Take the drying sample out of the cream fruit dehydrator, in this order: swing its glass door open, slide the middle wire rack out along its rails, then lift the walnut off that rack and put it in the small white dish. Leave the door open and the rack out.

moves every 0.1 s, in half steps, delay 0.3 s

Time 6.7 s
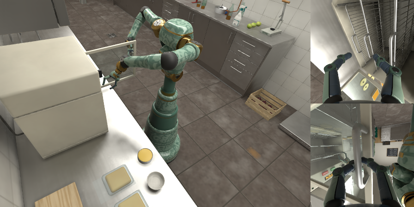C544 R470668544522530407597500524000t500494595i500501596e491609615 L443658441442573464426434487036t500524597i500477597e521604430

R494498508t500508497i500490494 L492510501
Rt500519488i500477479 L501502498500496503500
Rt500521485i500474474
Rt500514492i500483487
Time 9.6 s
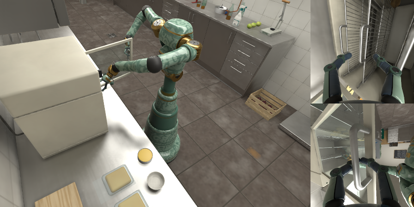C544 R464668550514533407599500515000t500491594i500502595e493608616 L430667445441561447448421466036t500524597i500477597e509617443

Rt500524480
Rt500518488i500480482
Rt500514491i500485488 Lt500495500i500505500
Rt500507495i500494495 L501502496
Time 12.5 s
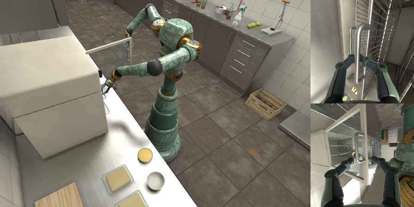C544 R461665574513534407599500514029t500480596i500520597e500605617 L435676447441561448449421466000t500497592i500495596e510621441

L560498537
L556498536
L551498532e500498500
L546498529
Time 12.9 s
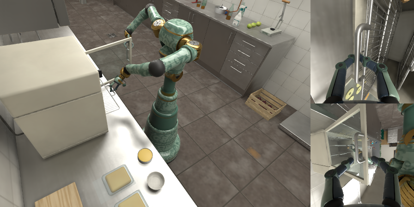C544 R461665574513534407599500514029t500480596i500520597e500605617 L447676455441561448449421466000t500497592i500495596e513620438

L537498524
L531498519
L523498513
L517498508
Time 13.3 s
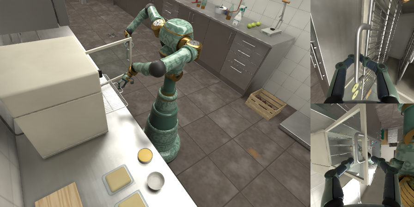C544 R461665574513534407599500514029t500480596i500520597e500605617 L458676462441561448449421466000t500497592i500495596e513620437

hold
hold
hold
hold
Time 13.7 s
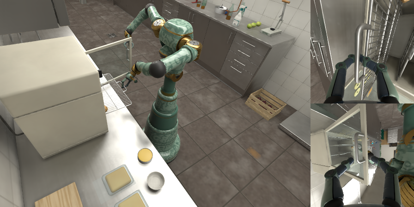C544 R461665574513534407599500514029t500480596i500520597e500605617 L462676465441561448449421466000t500497592i500495596e514621437

hold
R504500498
R507500495
hold
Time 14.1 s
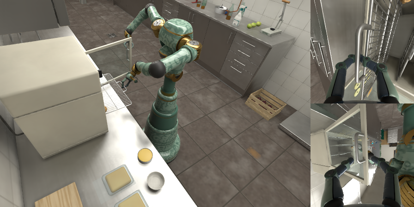C544 R461665574513534407599500514029t500480596i500520597e500605617 L462676465441561448449421466000t500497592i500495596e514621437

R506498499
hold
hold
hold
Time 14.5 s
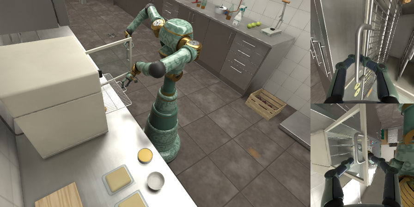C544 R461665574513534407599500514029t500480596i500520597e500605617 L462676465441561448449421466000t500497593i500495596e514621437

hold
hold
hold
hold
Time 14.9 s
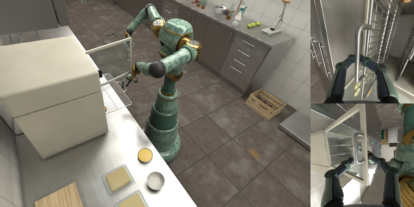C544 R461665574513534407599500514029t500480596i500520597e500605617 L462676465441561448449421466000t500497593i500495596e514621437

hold
hold
hold
hold
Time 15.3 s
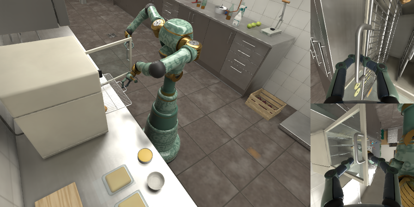C544 R461665574513534407599500514029t500480596i500520597e500605617 L462676465441561448449421466000t500497593i500495596e514621437

hold
hold
hold
hold
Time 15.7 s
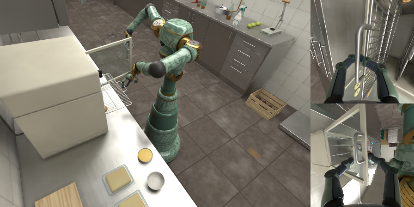C544 R461665574513534407599500514029t500480596i500520597e500605617 L462676465441561448449421466000t500497593i500495596e514621437

hold
hold
hold
L503498500
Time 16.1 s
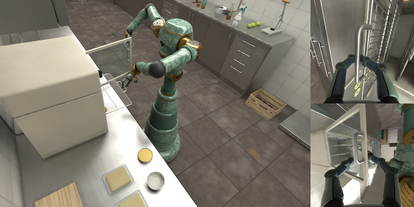C544 R461665574513534407599500514029t500480596i500520597e500605617 L462676465441561448449421466000t500497593i500495596e514621437

hold
hold
hold
L503498500
hold
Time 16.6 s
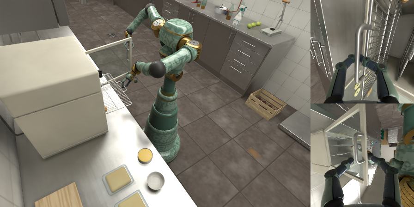C544 R461665574513534407599500514029t500480596i500520597e500605617 L462676465441561448449421466000t500497592i500495596e514621437

hold
Lt500481480i500533462
hold
Lt500482480i500532463
Lt500482480i500531463
Lt500483480i500530464
Lt500483480i500529465
Lt500493491i500521483
L506498502t500507500i500500501
L509496505502502501500t500522503i500484505
Lt500533504i500471505
L508494503500500500500t500539504i500459502
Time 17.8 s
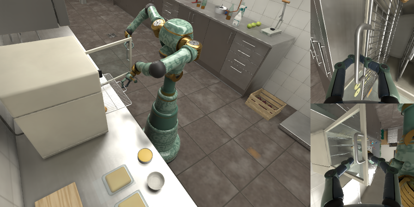C544 R461665574513534407599500514029t500480596i500520597e500605617 L462676464441561448449421466000t500498590i500496594e514621437

L512484507497500495500t500532502i500465499
L514470508494504488500t500519501i500479498
L510452503492508478500i500493498
L503442487487512467500i500500499
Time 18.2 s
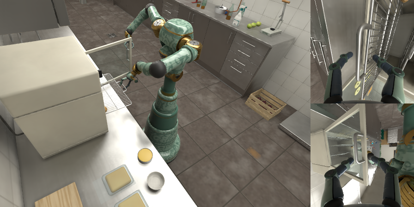C544 R461665574513534407599500514029t500480596i500520597e500605617 L463675465440561448449421466046t500529595i500472601e514621437

L488444460482516458500i500501499
L476454433480520451500t500499500i500501499
L468466408479520448500i500501499
L463478392478520447500
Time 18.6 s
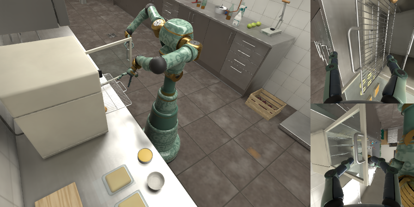C544 R461665574513534407599500514029t500480596i500520597e500605617 L464667465448567447435428474083t500548595i500452598e514613437

L463490385479520448500t500499501
L466498384481520452500
L470506390482518455500
L475512402482516461500
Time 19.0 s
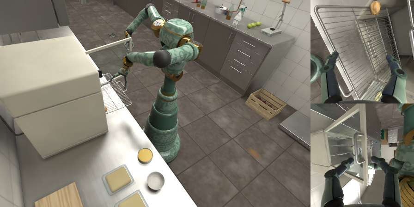C544 R461665574513534407599500514029t500480596i500520597e500605617 L457660447466574442411455494082t500547596i500454597e517604434

L483512431486514469500
L492508458490510480500i500501500
L499504482496504489500
hold
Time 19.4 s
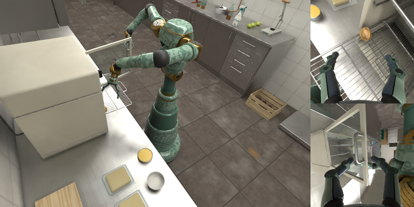C544 R461665574513534407599500514029t500480596i500520597e500605617 L450661424483575436401487510081t500546596i500454597e515606436

hold
L499510489t500498500i500501500
L494524478499500502500t500488500i500511500
L491534470
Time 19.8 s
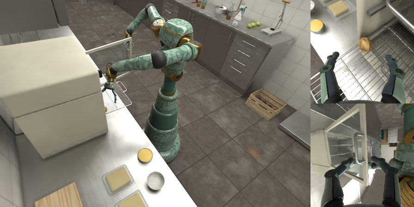C544 R461665574513534407599500514029t500480596i500520597e500605617 L449662419488574433401497514080t500546596i500455597e513608438

L492534468t500490499i500510499
L495528473t500494499i500510499
L499518482t500495500i500511500
L503510490t500496500i500512500
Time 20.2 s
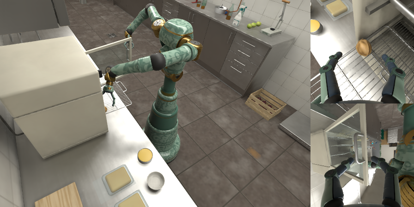C544 R461665574513534407599500514029t500480596i500520597e500605617 L447667415488573433401497514063t500537597i500463598e511612439

Lt500495500i500512500
Lt500494500i500511500
Lt500492500i500505500
Lt500489500i500505500
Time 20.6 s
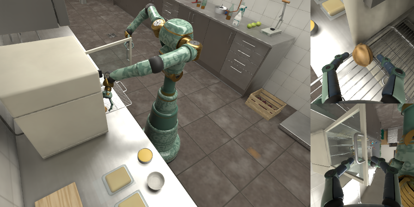C544 R461665574513534407599500514029t500480596i500520597e500605617 L446672411488573433401497514045t500530596i500474597e510616441

Lt500496500i500503499
Lt500497499i500512496
Li500514495
Lt500495499i500514496
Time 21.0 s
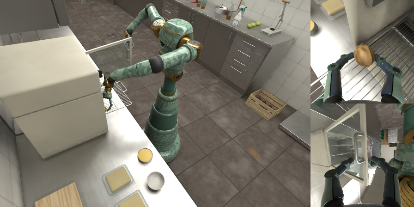C544 R461665574513534407599500514029t500480596i500520597e500605617 L446672410488573433401497515031t500523596i500482597e510617441

L504496501t500492499i500510498
L506492502t500490498i500508498
L510486503500502500500
L518480504i500509497
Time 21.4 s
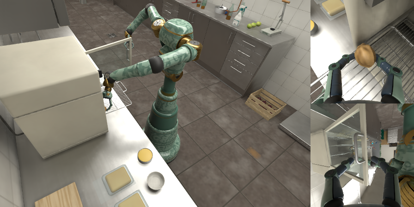C544 R461665574513534407599500514029t500480596i500520597e500605617 L446672410488573433401497515028t500525596i500486596e510617441

L528474499506502499500t500493499
L540472491510502497500i500510497
L553474471512502497500t500496499i500507498
L564480451512502497500i500506499e556472455
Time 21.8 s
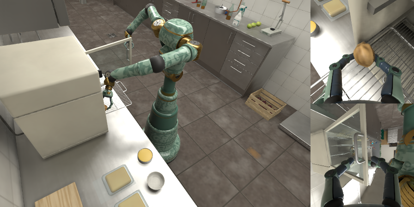C544 R461665574513534407599500514029t500480596i500520597e500605617 L447669411487573433401497515025t500522596i500486596e512614438

L572488427511504496500t500496499e561480454
L579496412510502497500
L579502402506502499500
L579506399
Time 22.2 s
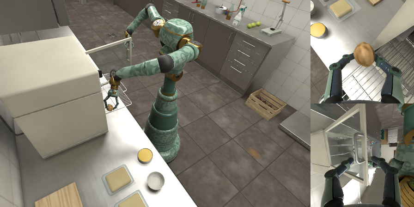C544 R461665574513534407599500514029t500480596i500520597e500605617 L457664405488578439401498517026t500523596i500486597e522607429

L579508399498502499500
L579510399496502499500
L579512399493500499500
L581514400492500501500
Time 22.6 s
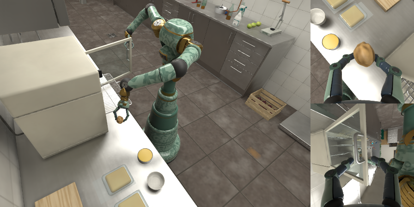C544 R461665574513534407599500514029t500480596i500520597e500605617 L473665385488581443402498518026t500523596i500486597e537607420

L581516403490502503500
L584516406488502503500
L587518408488500503500
L588520414486500502500
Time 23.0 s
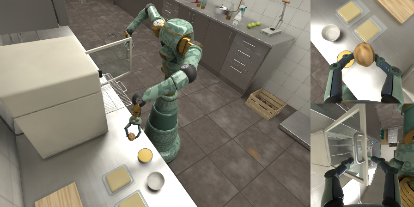C544 R461665574513534407599500514029t500480596i500520597e499605617 L490668364488579440402499519026t500523596i500486597e548611416

L582522425486502502500
L572520437488502503500
L547516456490500503500
L523512470494500501500
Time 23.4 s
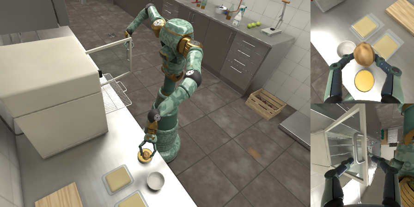C544 R461665574513534407599500514029t500480596i500520597e499605617 L507672344486573433402499520026t500523596i500486597e554617415

L508508486
hold
hold
hold
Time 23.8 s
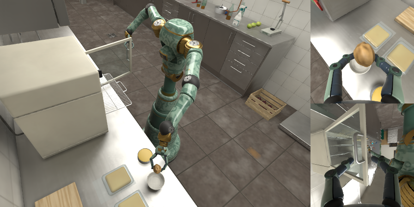C544 R461665574513534407599500514029t500480596i500520597e499605617 L518676333484568428402500521026t500523596i500486597e552625416

hold
hold
L502498504
hold
hold
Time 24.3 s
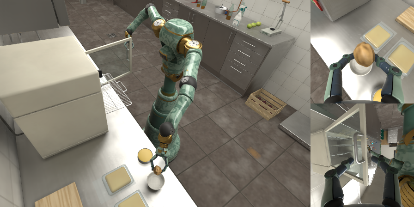C544 R461665574513534407599500514029t500480596i500520597e499605617 L518676332484568428402500521026t500523596i500486597e551626417

L500498503
hold
hold
R502506501e494502498 L503506502e501510498
R502522501e489510494 L503522502e504526498
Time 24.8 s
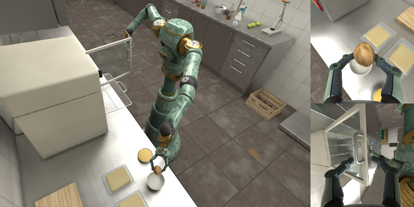C544 R461665574513534407599500514029t500480596i500520597e499605617 L518676332484568428402500521026t500523596i500486597e551626417

R502536501e486524492 L502536501e504540498
R503546500e483534492 L502548501e501552498
R503556500e481540492 L502556501e496558502
R502554501e483540492 L503552502e497554500
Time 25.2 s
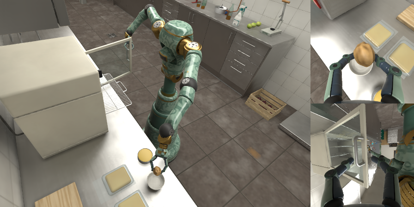C544 R461668574513534407599500514029t500480596i500520597e498606617 L518680332484568428402500521026t500523596i500486597e552628417

R502542501e489534494 L503540502e504544498
R502534501e494530495 L503534502e505538497
R502536501e494532495 L503536502e502540497
R502536501e494532495 L502534501e502538497
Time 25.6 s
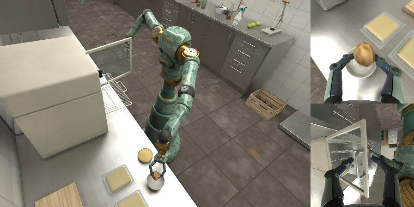C544 R461680574513534407599500514029t500480596i500520597e494614615 L518691332485568428402500521026t500523596i500486597e552640416

R503538500e492532494 L502536501e505540497
R503536500e493530492 L502534501e509542495
R502526501e498524493 L503526502e515536494
Re498510496 Le511522496
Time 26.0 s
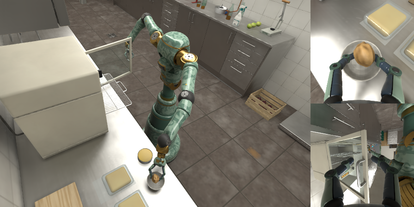C544 R461687574513534407599500514029t500480596i500520597e493621614 L518699332485568428402500521026t500523596i500486597e553648416

hold
hold
R502502501 L500500503
hold
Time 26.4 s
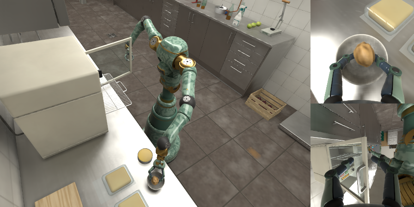C544 R461692574513534407599500514029t500480596i500520597e492626613 L518703332484568428402500521026t500523596i500486597e556655415

Lt500497500i500506498
Lt500499500i500502499
L503498502t500501500i500499500
L502490504t500503500i500497500
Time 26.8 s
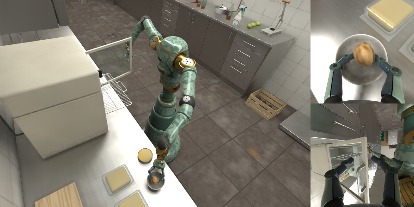C544 R461692574513534407599500514029t500480596i500520597e492626613 L518703332484568428402500521026t500523596i500486597e556655415

L502478507t500505500i500495500
L506460512t500507500i500489500
L508444519t500504500
L510428533t500499500i500493500
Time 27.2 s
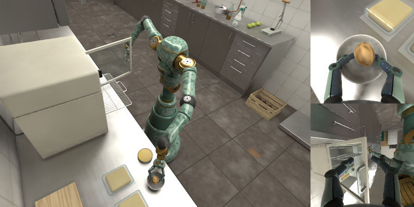C544 R461692574513534407599500514029t500480596i500520597e492626613 L518702333484568428402500521030t500525596i500484597e556654415

L513418545498500499500t500496500
L513424545
L511438541
L507458531
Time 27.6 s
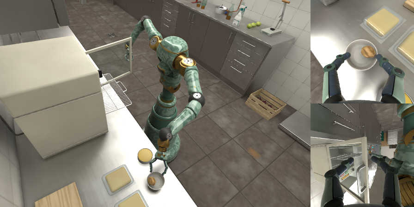C544 R461692574513534407599500514029t500480596i500520597e492626613 L519690338485568428402500521043t500529596i500475597e566648414

L505472519
L504486511
hold
hold
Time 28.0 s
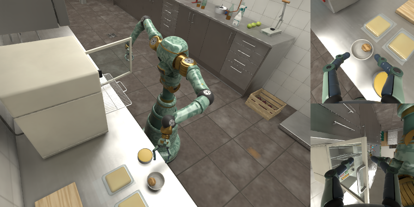C544 R461692574513534407599500514029t500480596i500520597e492626613 L521678345485567428402500521041t500526596i500474597e577643415

hold
hold
hold
L500500500
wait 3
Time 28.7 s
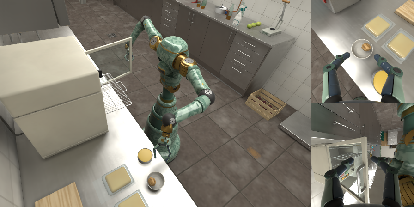C544 R461692574513534407599500514029t500480596i500520597e492626613 L521677346485567428402500521041t500526596i500474597e578643415

hold
hold
hold
hold
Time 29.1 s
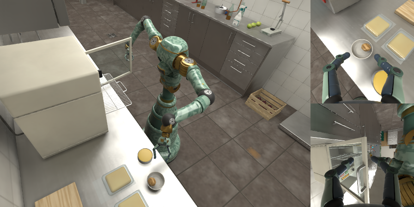C544 R461692574513534407599500514029t500480596i500520597e492626613 L521677346485567428402501521041t500526596i500474597e578643415

hold
hold
hold
hold
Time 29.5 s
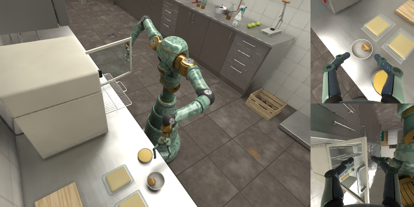C544 R461692574513534407599500514029t500480596i500520597e492626613 L521677346485567428402501521041t500526596i500474597e578643415

done
